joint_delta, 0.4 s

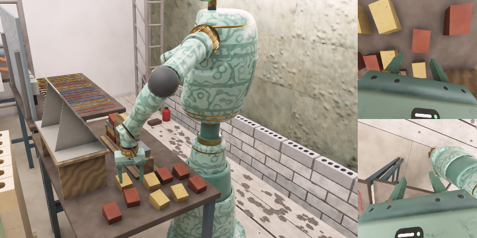R joints 45 72 -80 121 83 -81 2, 296 -332 181, -1 0 -100, -96 27 1, 59. L joints 54 77 -107 102 76 -46 165, 259 444 92, 0 -2 -100, 91 42 -1, 68. Torso joints 473. Base. Camera -108 1388 800, 17 -90 -41, -98 -20 2

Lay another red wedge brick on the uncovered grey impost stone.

R499499500498499501500500 L490486473444501559533500 T501 B500500500
